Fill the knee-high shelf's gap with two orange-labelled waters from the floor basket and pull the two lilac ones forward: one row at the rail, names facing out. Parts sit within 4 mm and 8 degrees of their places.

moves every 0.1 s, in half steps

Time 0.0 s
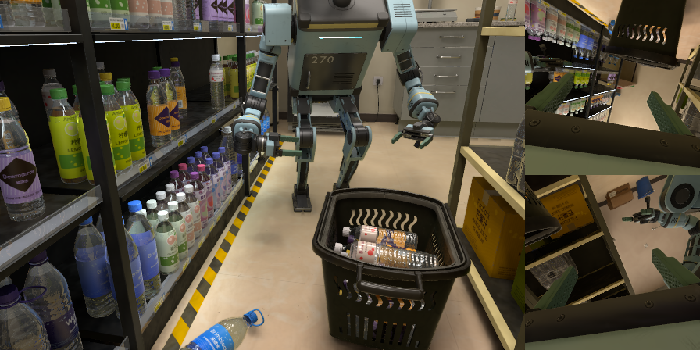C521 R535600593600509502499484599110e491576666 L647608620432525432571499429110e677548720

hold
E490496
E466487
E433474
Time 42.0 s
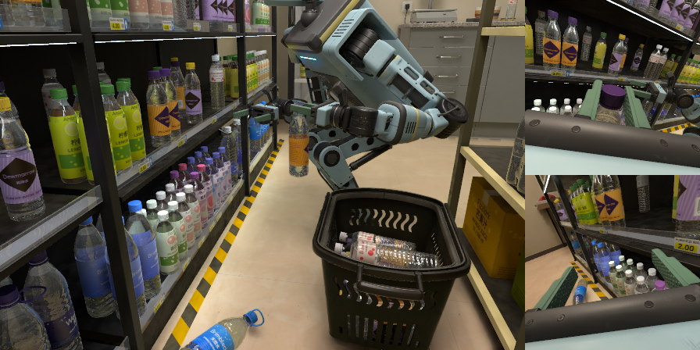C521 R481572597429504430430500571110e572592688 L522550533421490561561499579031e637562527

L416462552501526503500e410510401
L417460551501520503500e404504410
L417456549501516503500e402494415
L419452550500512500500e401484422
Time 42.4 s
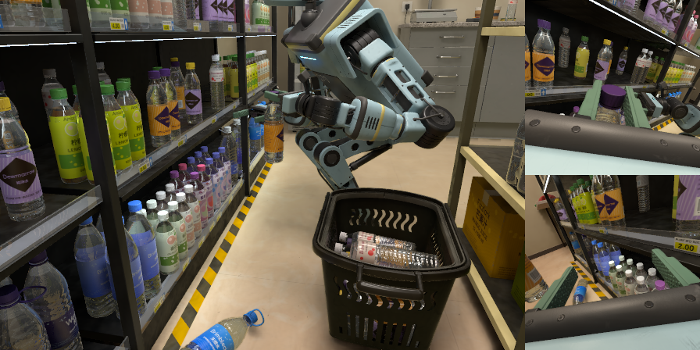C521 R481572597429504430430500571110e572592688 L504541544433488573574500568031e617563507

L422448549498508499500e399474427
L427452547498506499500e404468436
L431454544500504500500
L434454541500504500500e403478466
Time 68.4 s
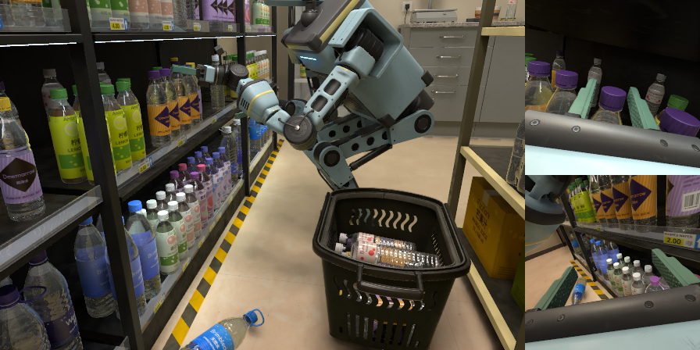C521 R483574602429504430430500571110e574591695 L426522567405480475474501596046e530574539

L510500502
L522500505
L541500511
L559500515500500500508
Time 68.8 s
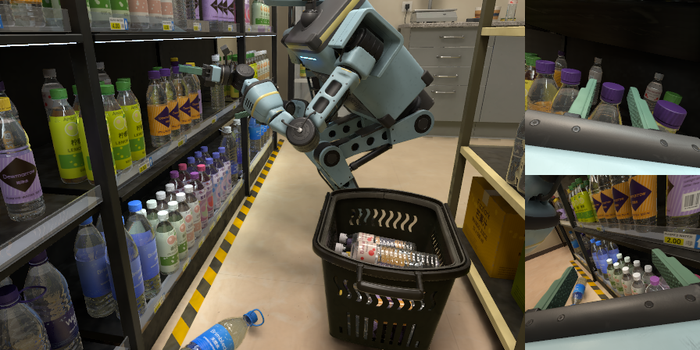C521 R483574602429504430430500571110e574591695 L432522569405480475474501597047e532575539

L576498516
L582500512498500499500
L582500503
L579500493
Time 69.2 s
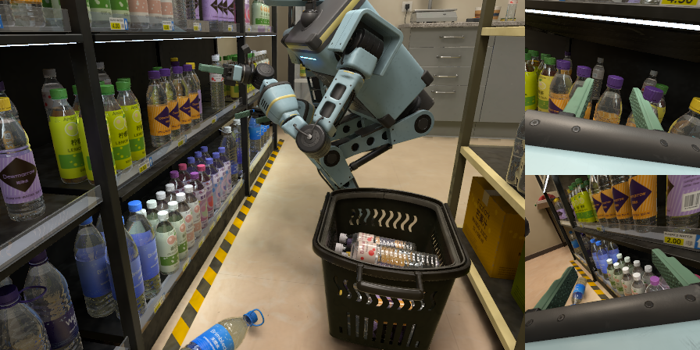C521 R483574602429504430430500571110e574591695 L450522571405480475474502597054e540580537

L564500489
L547500488498502499500
L528500491
hold
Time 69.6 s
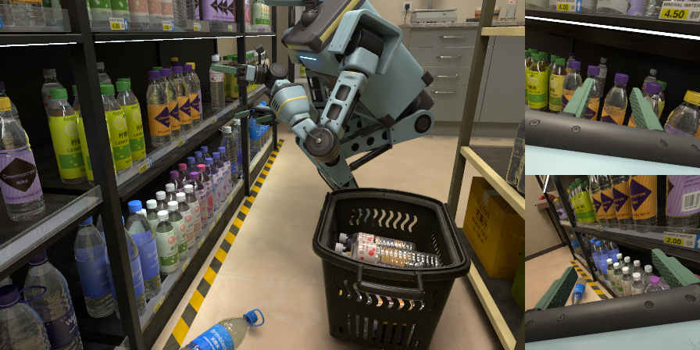C521 R483574602429504430430500571110e574591695 L459523568405480476475503597054e547582533

L503500499
L500500500
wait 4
L501500498
L501498494501498503500
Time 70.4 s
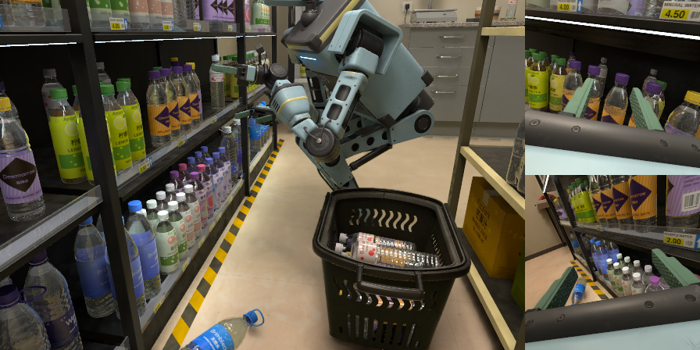C521 R483574602429504430430500571110e574591695 L459523568405480476475503597054e548582533

L501496483505496504500
L502496470506494507500e513506501
L506494457507490510500e521508498
L506492446510488511500e522506494
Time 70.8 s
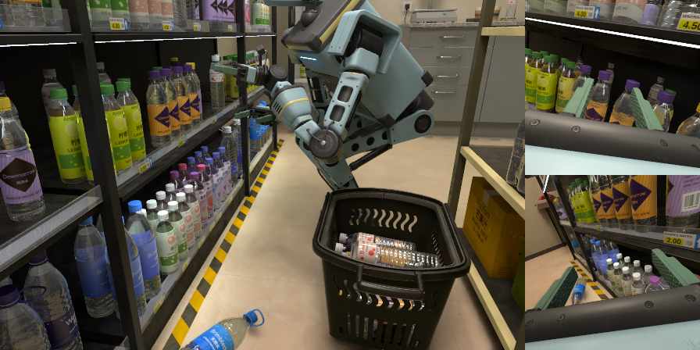C521 R483574602429504430430500571110e574591694 L460521561408476469469496595054e550584533

L511488435511486514500e526504490
L516488424510484517500e532506486
L523486414511484520500e538508484
L528484407510482522500e541508485
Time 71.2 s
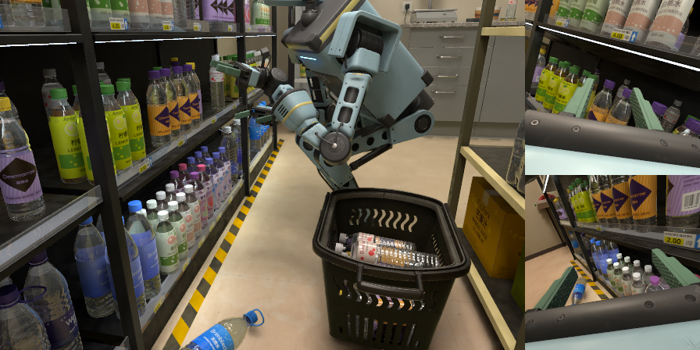C521 R483574602429504430430500571110e574591695 L464519544416467457460484590054e557585530

L536482404507482525500e544506484
L544478399505480528500e550504481
L551476400501482529500e553502480
L559472401496482529500e557498479
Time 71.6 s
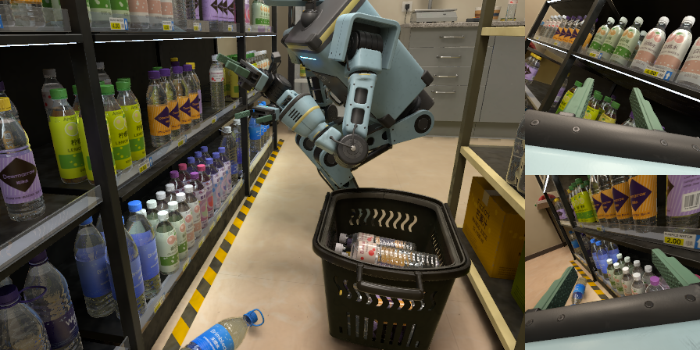C521 R483574602429504430430500571110e574591695 L474514522430453446453473584054e568585525

L565470406494484528500e559496480
L570464415490488528500e562492479
L572460425484490526500e562490477
L573456434479492523500e562486477
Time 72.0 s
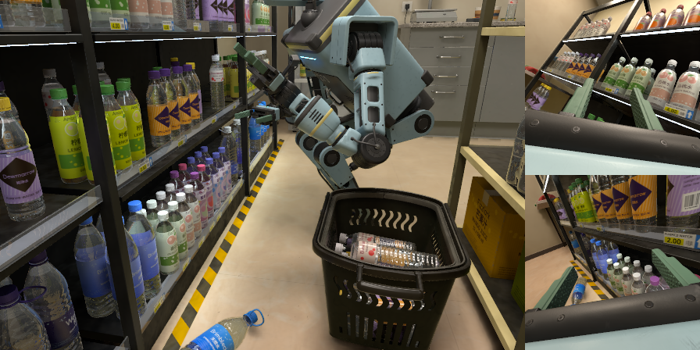C521 R483574602429504430430500571110e574591695 L487507506444437445452471583054e581584520

L571456442474494519500e564482478
L566462450473498512500e566480479
L558466458472500505500e566476479
L548470464470500498500e563472480
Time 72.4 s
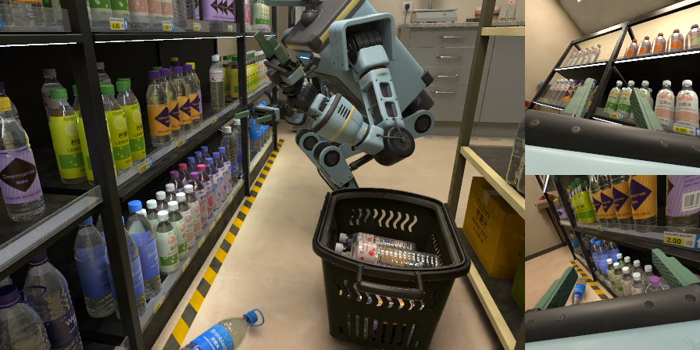C521 R483574602429504430430500571110e574591695 L503498494451422461452486587054e596579515

L542472470470500493500e561468481
L536472472472502490500e558464482
L532474477474504484500e556460481
L527476479476502481500e554458482
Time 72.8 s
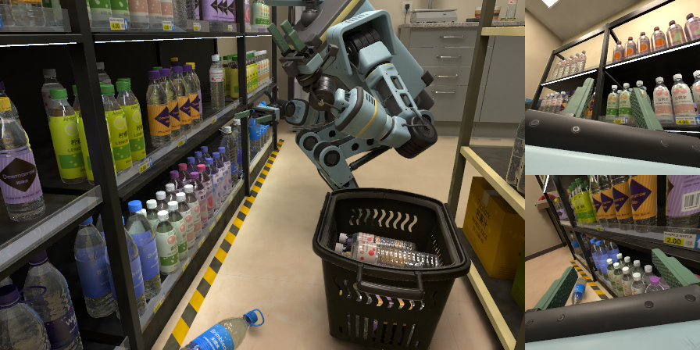C521 R483574602429503430430500571110e574591695 L509493488444420476453507588054e609571511

L520478478478502480500e548458484
L518478479481500479500e542456484
L514478478484498476500e540456485
L512478479486498476500e535456485
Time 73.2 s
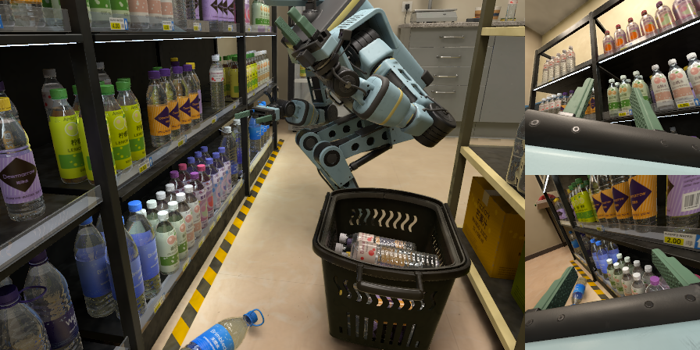C521 R483574602429503430430500571110e574591695 L514488483430430488456529585054e619561507

L512478479488496477500e528458486
L510488478493496477500e530462491
L506518476503494473500e535470505
L504570476516494470500e543488527
